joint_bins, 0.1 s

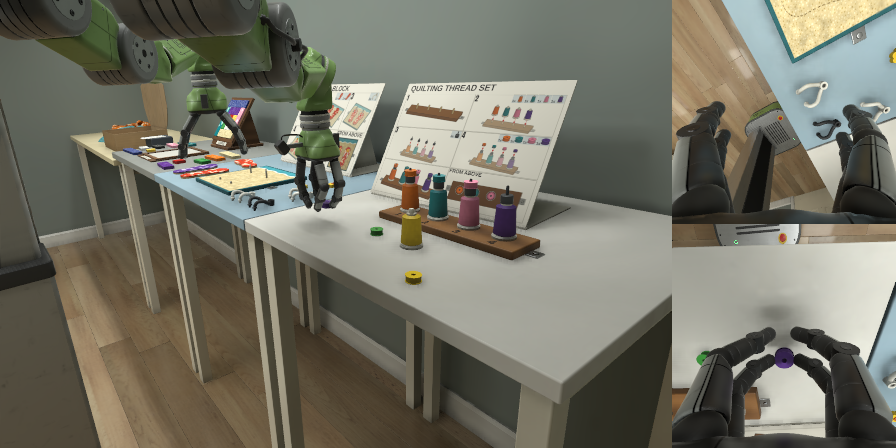R joints -41 -1 62 30 35 -110 -11, 435 113 49, 0 0 -100, 4 100 0, 15, tips 19 -16 146, 18 15 146, -18 19 147, -18 -19 147. L joints 41 -34 89 49 132 132 -120, 361 443 135, 0 0 -100, 86 -52 0, 126, tips 18 74 147, 18 -74 147, -18 -74 147, -18 74 147. Torso joints 826. Base. Camera -92 -604 297, 59 74 -32, 77 -63 -5

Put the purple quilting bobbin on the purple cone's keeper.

137 120 138 132 132 120 123 37 128 128 128 128 128 128 128 128 128 128 128 128 128 128 128 128 128 128 128 255 128 128 128 128 128 128 128 128 128 128 128 128 128 128 128 128
